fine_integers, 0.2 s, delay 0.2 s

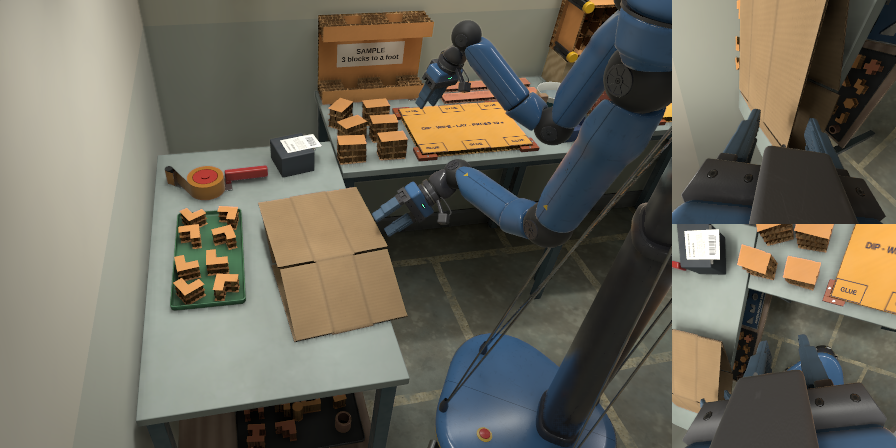R 507 -283 283, 35 -5 -94, -49 -86 -14, 38. L 496 75 113, 65 54 -54, -42 -35 -84, 61. Base. Camera 225 1120 1048, 27 -70 -66, -92 -39 3
50677,-28254,28336,-29367,8197,-5456,3800,49587,7523,11312,-19810,9325,-5040,6050,0,0,0

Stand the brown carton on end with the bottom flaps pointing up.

50673,-28248,28341,-29368,8197,-5457,3800,52377,9975,9015,-19811,9317,-5036,6050,-5,-7,-2
